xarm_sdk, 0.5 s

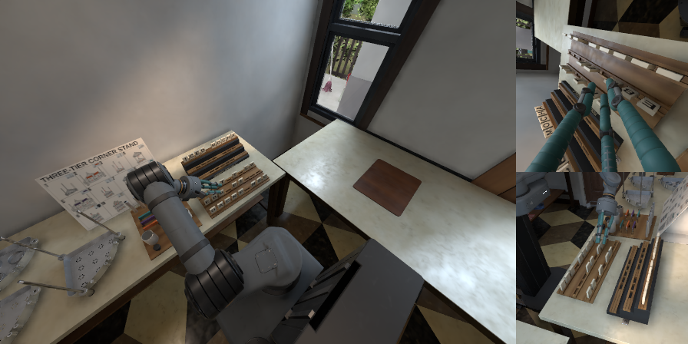R 533 -60 82, -1 -72 -69, -86 37 -36, 26. Base. Camera -1 119 825, 49 -42 -76, -65 -76 0
arm.set_servo_cartesian([533.1, -60.1, 82.1, -152.4, -38.5, -131.3])
arm.set_gripper_position(173)
base.move(0.0, 0.0, 0.0)

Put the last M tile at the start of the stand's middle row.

arm.set_servo_cartesian([527.8, -58.7, 77.0, -152.9, -38.6, -131.3])
base.move(0.1, 0.2, 0.0)
